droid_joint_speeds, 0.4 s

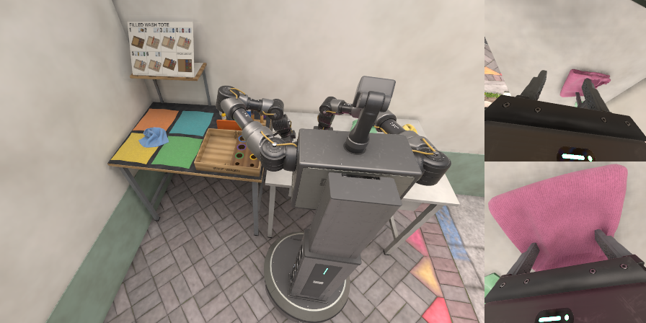R joints 84 -9 -111 52 -70 8 154, 584 -5 806, 0 0 -100, 2 100 0, 108. L joints 99 43 -110 135 -55 -17 86, 430 178 920, 21 -33 -92, 98 6 21, 69. Torso joints 726. Base. Camera -543 241 1855, 65 15 -74, 17 -98 -6

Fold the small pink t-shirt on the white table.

[-0.01, 0.00, -0.01, 0.01, 0.01, 0.00, -0.04, 0.02, 0.00, 0.00, 0.00, 0.00, 0.00, 0.00, 0.00, 0.37, 0.000, 0.000, 0.000, 0.000]
